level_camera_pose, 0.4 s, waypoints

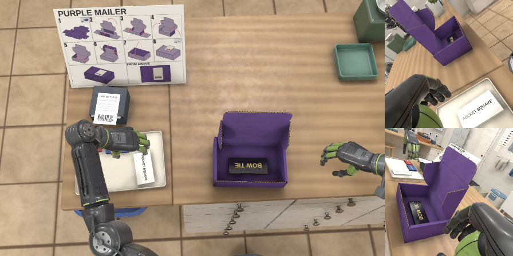R 417 1213 355, -35 94 -4, -70 -23 67, 32, tips 15 24 124, 21 70 125, 4 70 125, -13 71 122, -27 73 110. L -189 1264 415, 3 100 1, -98 3 -18, 70, tips 15 -4 125, 21 -89 126, 4 -89 125, -13 -90 122, -27 -91 109. Base. Camera 2286, 0 93 37, 100 0 0
R604803339465594496430477567032t500500500i500500500m500500500r500500500l500500500 L453816354503600501402503482070t500500500i500500500m500500500r500500500l500500500 B500500500

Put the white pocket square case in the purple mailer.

R604803339465594496430477568032m500501500 L460838349503600501402503482070t500499500l500499500
